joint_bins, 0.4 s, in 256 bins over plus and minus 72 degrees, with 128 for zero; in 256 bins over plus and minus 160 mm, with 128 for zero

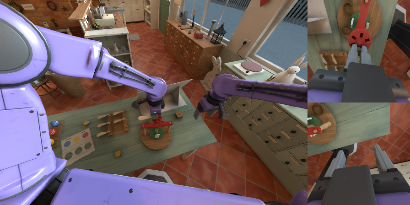R joints 142 45 38 118 -40 -79 55, 441 -210 1069, 0 0 -100, 32 -95 0, 70. L joints 150 -1 34 112 -8 -53 -14, 415 45 1050, 0 0 -100, -97 -25 0, 11. Torso joints 821. Base. Camera 125 10 1530, 62 8 -78, 13 -99 0

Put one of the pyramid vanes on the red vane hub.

128 128 128 128 128 128 128 190 128 129 128 128 128 129 128 70 128 128 128 128
